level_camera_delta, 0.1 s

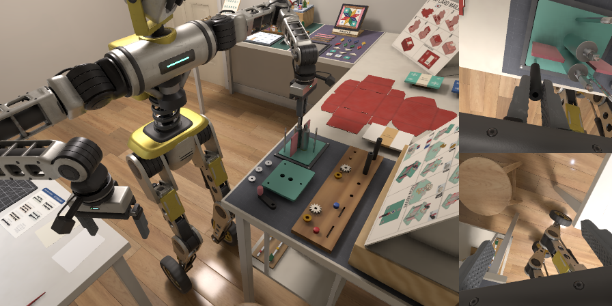R -284 519 371, 0 100 0, -99 0 12, 110. L 213 587 895, 0 100 0, -62 0 -79, 15. Base. Camera 715, -5 65 76, 100 8 0

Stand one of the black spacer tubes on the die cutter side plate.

R500500500 L500522500500500500485 B500500500
